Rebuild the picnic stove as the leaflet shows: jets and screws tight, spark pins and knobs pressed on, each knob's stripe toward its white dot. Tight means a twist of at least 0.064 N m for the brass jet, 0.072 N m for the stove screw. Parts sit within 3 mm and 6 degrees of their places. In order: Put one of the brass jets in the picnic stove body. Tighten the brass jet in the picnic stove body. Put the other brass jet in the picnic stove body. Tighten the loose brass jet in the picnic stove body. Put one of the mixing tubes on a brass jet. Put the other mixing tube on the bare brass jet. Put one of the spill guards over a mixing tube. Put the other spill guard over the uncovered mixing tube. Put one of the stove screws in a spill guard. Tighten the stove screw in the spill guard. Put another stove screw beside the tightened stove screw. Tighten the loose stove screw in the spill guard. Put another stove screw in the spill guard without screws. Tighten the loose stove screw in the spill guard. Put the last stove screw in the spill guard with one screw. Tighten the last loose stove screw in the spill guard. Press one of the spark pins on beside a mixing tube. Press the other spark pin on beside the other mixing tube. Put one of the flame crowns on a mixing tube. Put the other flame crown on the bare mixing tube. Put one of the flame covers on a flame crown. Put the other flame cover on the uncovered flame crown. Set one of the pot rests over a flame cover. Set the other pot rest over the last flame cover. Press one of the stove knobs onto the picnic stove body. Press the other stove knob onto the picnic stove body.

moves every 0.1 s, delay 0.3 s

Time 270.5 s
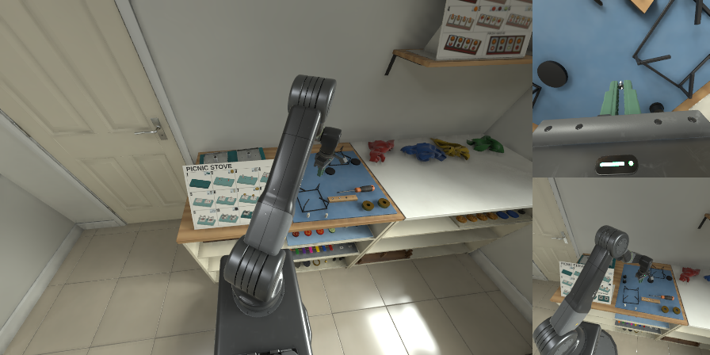C547 R574673415500600500434500425007e532552359 E494546

R452496526500486500500
R453496526501485501500
R453496526501485501500
R453495526500486500500
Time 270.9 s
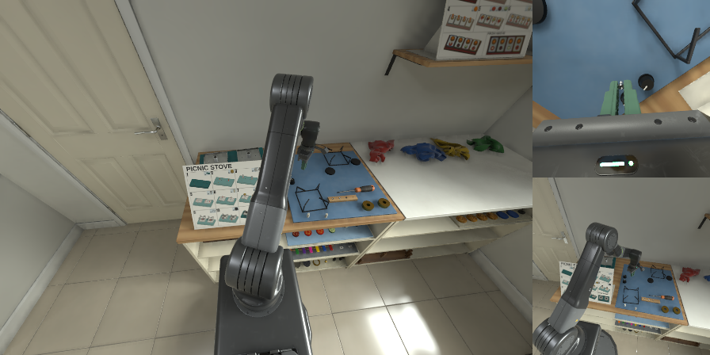C547 R554672426501600500451500413007e521553364 E494546

R453495527500486500500
R453496526500486500500
R453496526501485500500
R453496526501485500500
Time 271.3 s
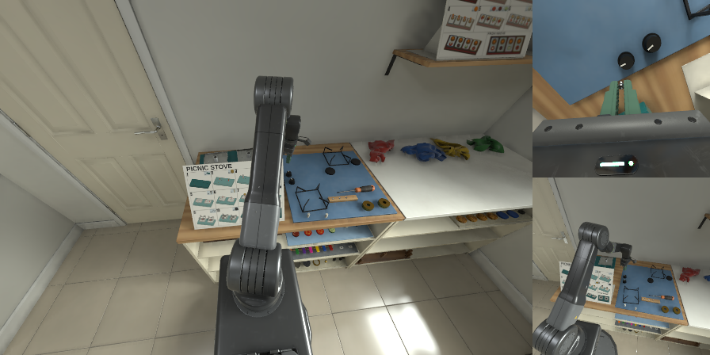C547 R534671438500600500471500404007e510555368 E494546

R453496526500486500500
R453496526500486500500
R454498526500486501500
R459506523500487501500
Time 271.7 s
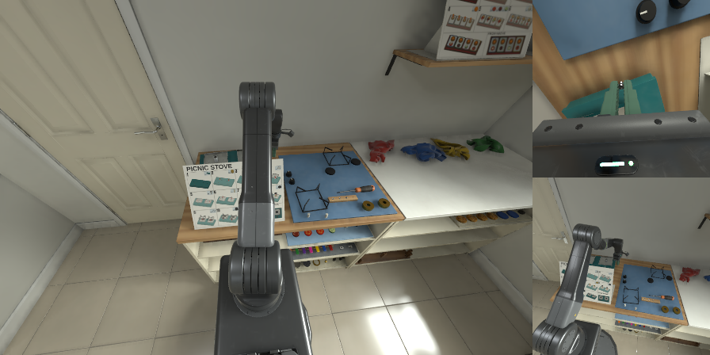C547 R514669449501600500493500400007e499560372 E494546

R466514519501489500500
R479518512501493500500
R491516505
R499510500
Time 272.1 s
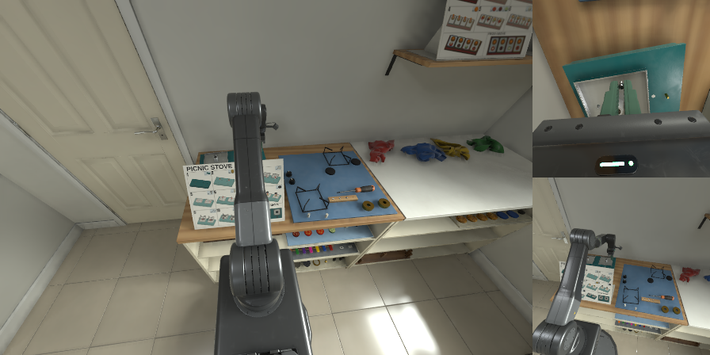C547 R495669460500600500513499401007e489570377 E494546

hold
hold
R500499499
hold
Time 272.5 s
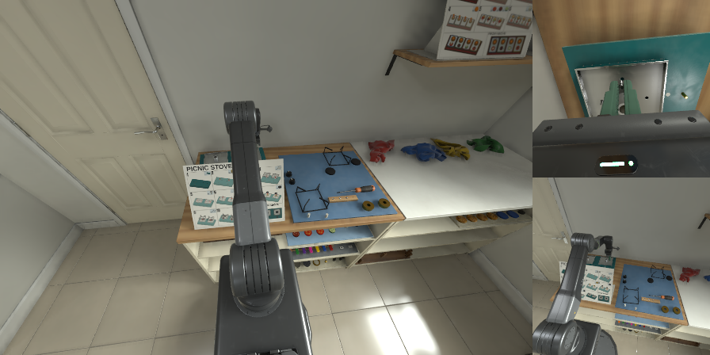C547 R489676463500600500520500402007e485576380 E494546

hold
R501499499
hold
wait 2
R500501499
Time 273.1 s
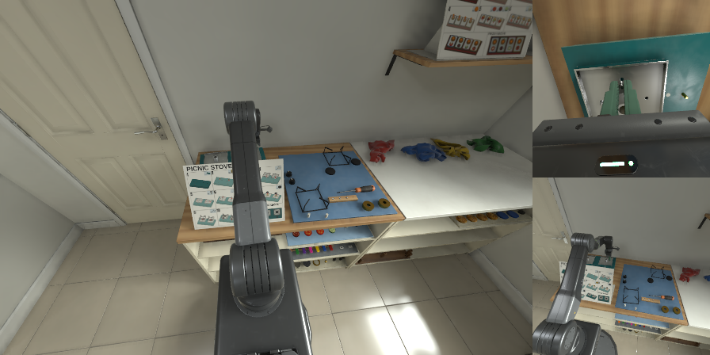C547 R489676463500600500519500402007e486576380 E494546

R500503499
R500504498
R500504498
R500504498
R500504499
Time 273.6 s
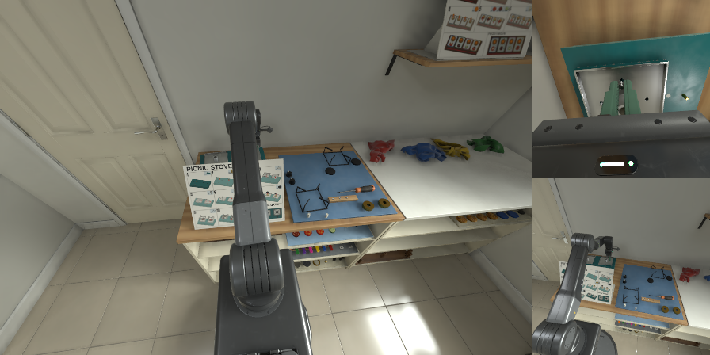C547 R489677463500600500519500402007e486577380 E494546

R500504499
R500504499
R500504498
R500504499
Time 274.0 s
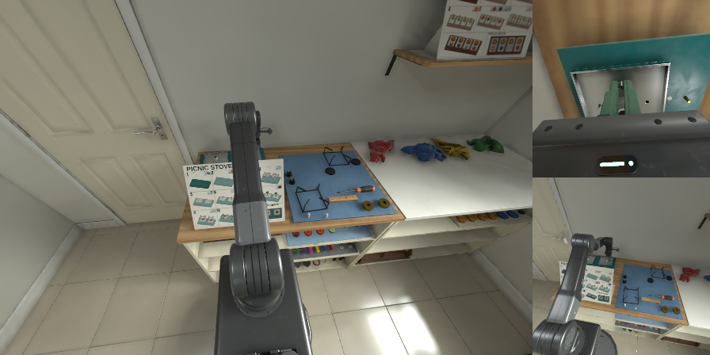C547 R489679463500600500519500402007e485577381 E494546

R500503499
R500499499
hold
hold
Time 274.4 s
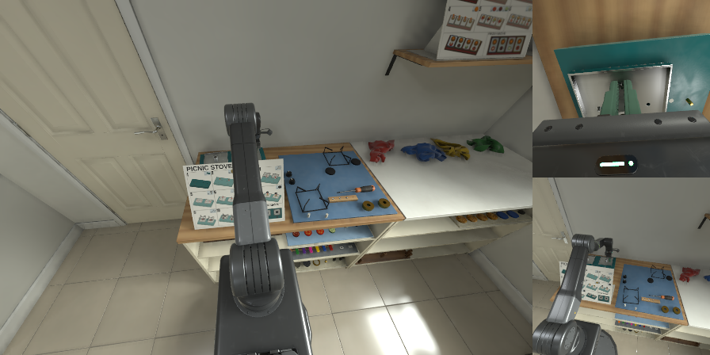C547 R489681463500600500519500402007e485578381 E494546

hold
hold
hold
R500499499500501500500
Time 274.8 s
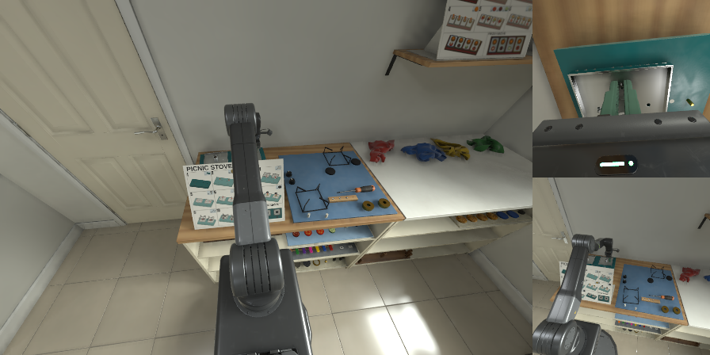C547 R489681463500600500519500402007e485578381 E494546

R500499499500507500500
R500499499500517500500
R500499499500535501500
R500499499500550501500
R500499499500557500500
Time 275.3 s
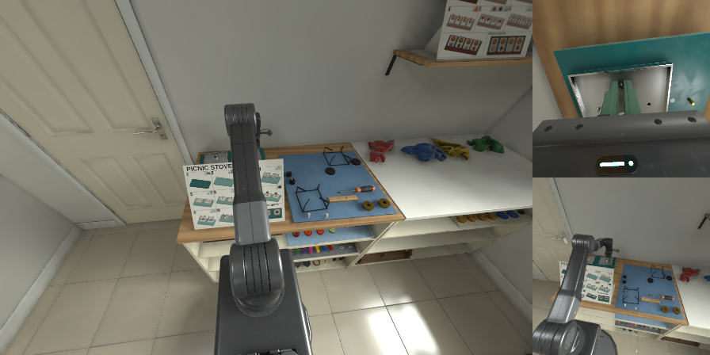C547 R489681463500600500518500402007e485578381 E494546

R500499498500559500500
R500499498500559500500
R500499498500559501500
R500499498499559501500
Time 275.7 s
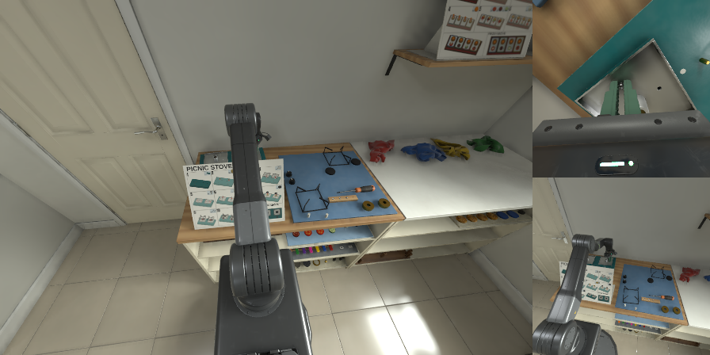C547 R489681463500600500452500412007e485578381 E494546

R500499498499559501500
R500499498500559500500
R500499499500559500500
R500499499500559500500
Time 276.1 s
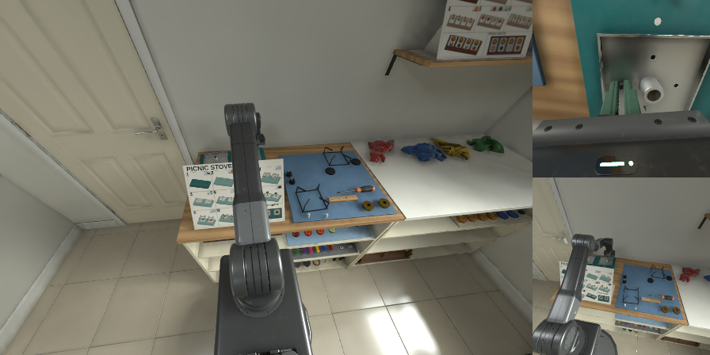C547 R489681463500600501405500470007e485578381 E494546

R500499499500559501500
R500499499500559501500
R500499499500560500500
R500499499500560500500
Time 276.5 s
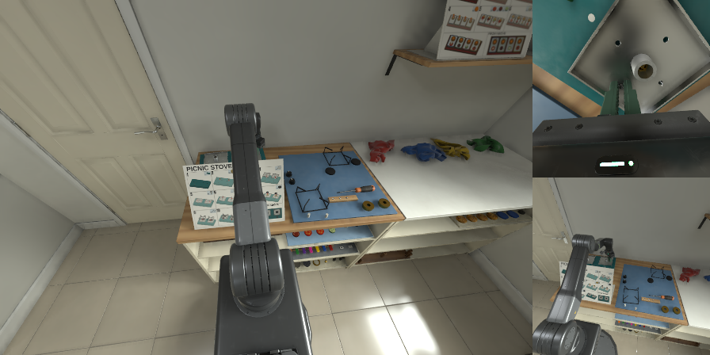C547 R489681463500600500416500554007e485579381 E494546

R500499499500559500500
R500499499500559500500
R500499499500559500500
R500499499500559500500
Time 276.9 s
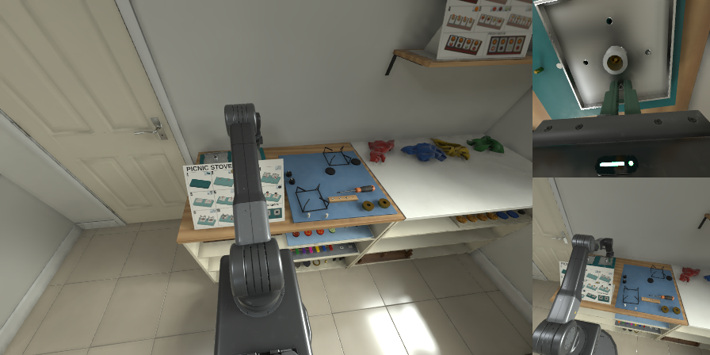C547 R489681463500600500487500599007e485579381 E494546

R500499499500555500500
R500499499500535500500
hold
R500499499501502500500
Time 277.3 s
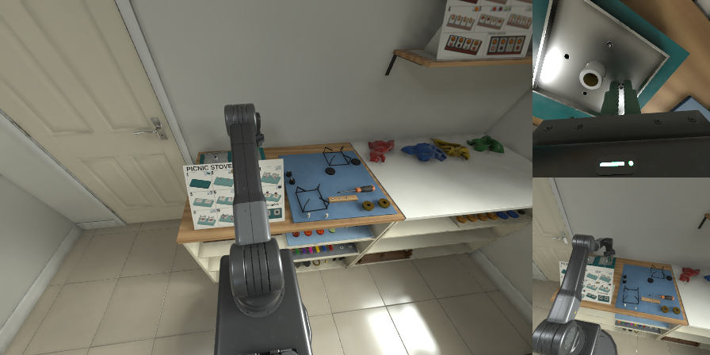C547 R489681463500600500575500566007e485579381 E494546

hold
hold
R500499499500500500514
R500499499500500500510
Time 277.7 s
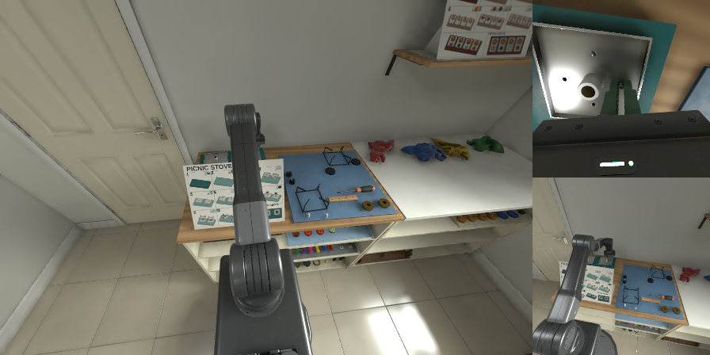C547 R489681463500600500592500539007e485579381 E494546

hold
hold
R500499499500496500500
R500499499500476500500
R500499498500455500500
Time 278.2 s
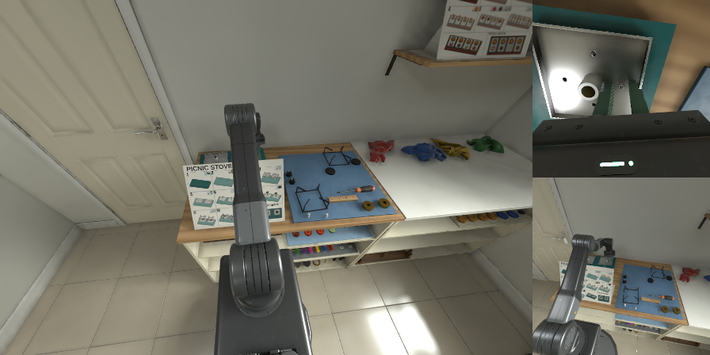C547 R489681463500600500592500539020e485579381 E494546

R500499498500444500500
R500499499500442500500
R500499499500441500500
R500500499500441500500
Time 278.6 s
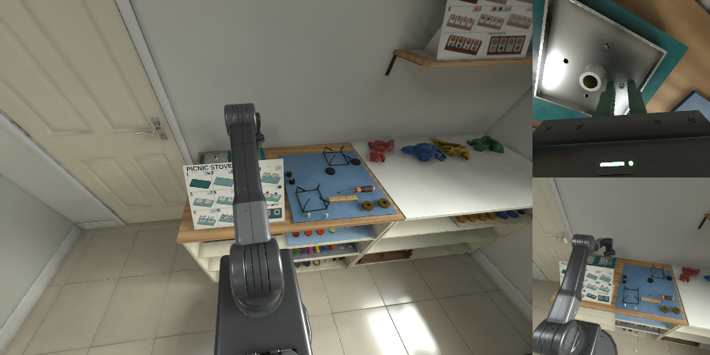C547 R489681463500600500574500568017e485578381 E494546

R500499499500441500500
R500499499500442500500
R501499499500442500500
R501499499500442500500
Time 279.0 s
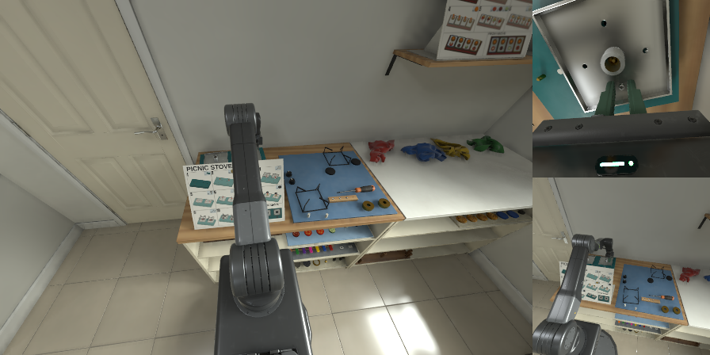C547 R489681463500600500485500599017e485578381 E494546

R500499499500441500500
R500499499500441500500
R500499499500442500500
R500500499500442500500
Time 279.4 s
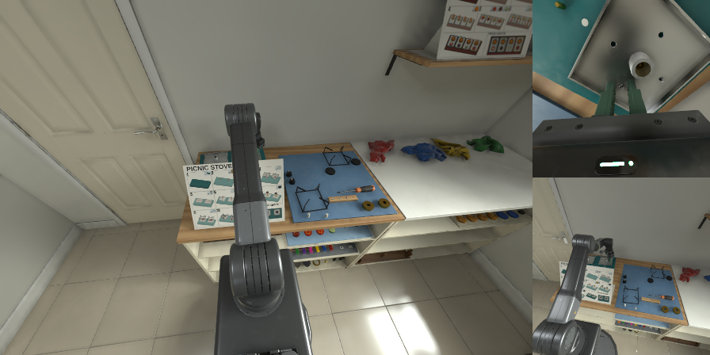C547 R489681463500600500422500562017e485579381 E494546

R500500499501441500500
R500499499501441500500
R500498499500442499500
R500499499500442499500
